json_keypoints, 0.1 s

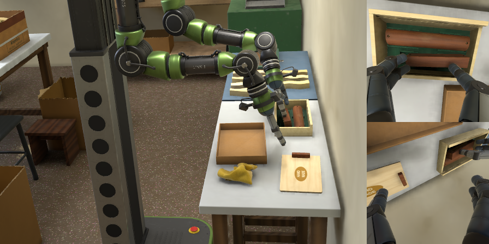R 517 -197 125, 44 48 -76, -5 86 51, 126, tips 0 -86 139, 12 85 140, -12 85 140. L 531 41 63, 28 -1 -96, -1 -100 1, 77, tips 0 50 145, 12 -47 147, -12 -42 147. Base. Camera 477 -1714 826, -16 89 -42, 99 14 -7
{"right": {"points": [463.3, -254.8, 215.5, 520.2, -259.8, 87.2, 513.0, -134.7, 162.3], "thumb": [0.0, -85.9, 138.9], "index": [11.5, 85.1, 139.8], "middle": [-11.5, 85.1, 139.9]}, "left": {"points": [498.3, 41.9, 178.7, 530.7, -8.0, 63.6, 532.1, 89.4, 63.0], "thumb": [0.0, 49.7, 145.5], "index": [11.5, -47.4, 146.7], "middle": [-11.5, -42.2, 146.6]}, "base": [0.0, 0.0, 0.000]}

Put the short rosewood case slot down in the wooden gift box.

{"right": {"points": [463.5, -255.0, 215.7, 520.1, -260.0, 87.2, 513.0, -134.9, 162.3], "thumb": [0.0, -86.5, 138.8], "index": [11.5, 85.6, 139.6], "middle": [-11.5, 85.6, 139.8]}, "left": {"points": [498.3, 41.7, 178.6, 531.0, -3.7, 63.6, 532.2, 84.8, 63.0], "thumb": [0.0, 44.7, 145.4], "index": [11.5, -42.4, 146.7], "middle": [-11.5, -37.2, 146.6]}, "base": [0.0, 0.1, 0.000]}
